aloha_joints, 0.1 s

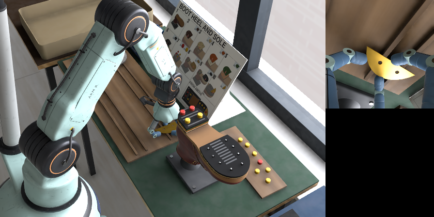R joints -14 29 119 -6 23 16, 385 108 811, 1 0 -100, 100 6 1, 43, tips 0 -31 134, 25 14 132, -25 13 132. Torso joints 249. Base. Camera -129 -738 1947, 35 60 -72, 86 -50 1
[-0.253, 0.503, 2.084, -0.098, 0.397, 0.282, 0.30, 0.000, -0.031, 0.134, 0.025, 0.014, 0.132, -0.025, 0.013, 0.132, 0.249, 0.000, 0.000, 0.000]

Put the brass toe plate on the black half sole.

[-0.253, 0.503, 2.084, -0.098, 0.397, 0.282, 0.17, 0.000, -0.027, 0.133, 0.017, 0.010, 0.129, -0.017, 0.010, 0.128, 0.249, 0.000, 0.000, 0.000]
